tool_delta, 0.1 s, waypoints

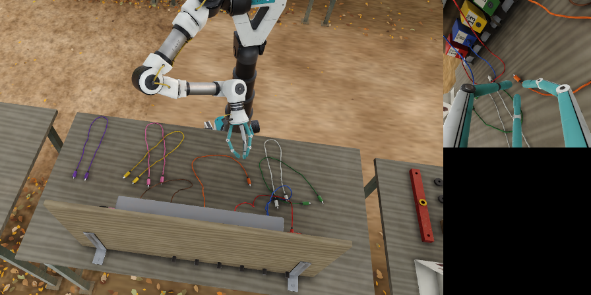R 165 1320 783, 17 71 -68, -17 70 69, 24, tips 0 -18 199, 16 10 200, -16 9 200. Base. Camera 1426, 5 85 53, 100 -5 0

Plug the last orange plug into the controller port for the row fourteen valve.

R474521516500498498501t500500500i501501500m500500500 B500501500
